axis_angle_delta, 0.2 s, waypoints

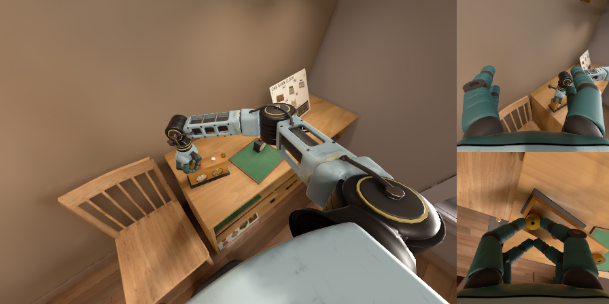R 531 -120 132, 0 -1 -100, 40 -91 1, 18, tips 19 -17 131, 19 17 131, -19 8 128, -19 -6 127. L 436 199 561, 79 -60 -14, -61 -79 -1, 112, tips 19 66 131, 19 -66 131, -19 -66 131, -19 66 131. Base. Head -33 48. Camera 119 -41 672, 55 -37 -75, -55 -83 0

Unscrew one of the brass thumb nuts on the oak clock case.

right position: 0.1 -0.3 0.0; rotation: 0.00 0.01 1.00 12.0; gripper: 0.4; thumb: 0.0 0.9 -0.3; index: 0.0 -1.3 -0.5; middle: 0.0 -0.3 -0.1; ring: 0.0 0.3 -0.1
left position: 0.0 0.0 0.0; rotation: 0.73 -0.50 0.47 0.1
base: 0.1 0.1 0.0
head: 0.2 -0.2
